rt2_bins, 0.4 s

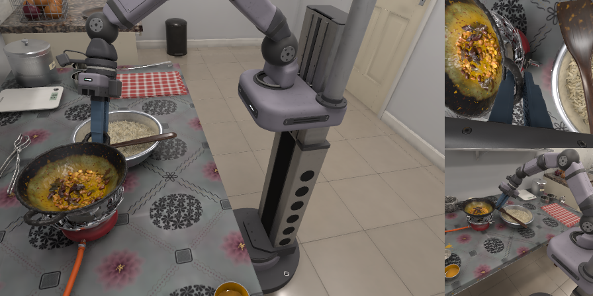R 583 176 150, 16 48 -86, -27 -82 -51, 12. Camera 470 797 616, -24 -74 -62, -96 26 7

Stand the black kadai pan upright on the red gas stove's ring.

0 127 126 128 114 133 128 255
